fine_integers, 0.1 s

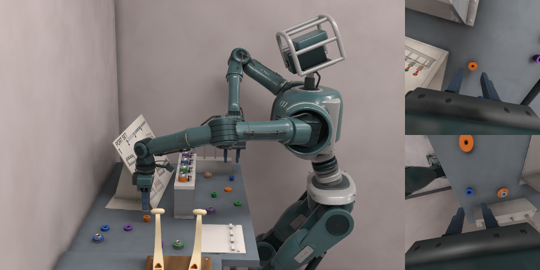R 318 -124 860, 4 -31 -95, 99 14 -1, 39. L 582 303 830, 1 -1 -100, -15 99 -2, 39. Base. Camera 189 1678 1525, 14 -95 -29, -99 -15 2
31775,-12408,85989,18911,21887,-3090,3888,58158,30278,83049,-2383,31212,-224,3861,0,0,0

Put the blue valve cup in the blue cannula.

31204,-12355,83111,18994,21857,-3091,3888,58149,30180,82993,-2369,31194,-180,3861,-13,0,-1
